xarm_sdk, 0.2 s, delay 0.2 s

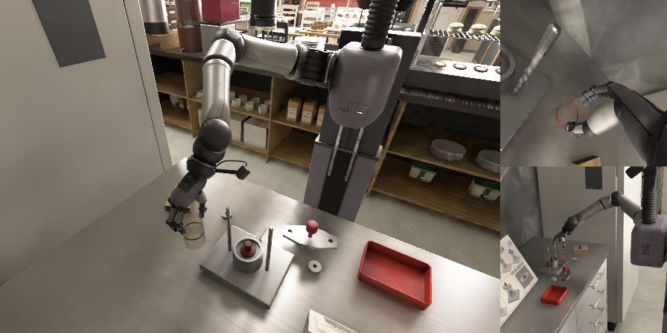R 616 -226 74, 0 -1 -100, 98 -22 0, 43, tips 13 11 104, 20 68 106, 5 67 105, -8 36 47. Base. Camera 888 68 510, -71 -38 -59, -48 87 2
arm.set_servo_cartesian([616.1, -226.1, 73.7, 179.8, 0.2, 77.2])
arm.set_gripper_position(456)
arm.move_thumb(12.6, 11.5, 104.5)
arm.move_index(19.7, 67.6, 105.6)
arm.move_middle(5.3, 67.0, 105.3)
arm.move_ring(-8.4, 35.6, 46.8)
base.move(0.0, 0.0, 0.0)

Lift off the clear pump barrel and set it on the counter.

arm.set_servo_cartesian([616.0, -225.8, 73.7, 179.7, 0.2, 77.2])
arm.set_gripper_position(547)
arm.move_thumb(12.5, 6.2, 104.6)
arm.move_index(20.0, 72.3, 105.6)
arm.move_middle(5.1, 71.7, 105.5)
base.move(-0.2, 0.1, 0.0)
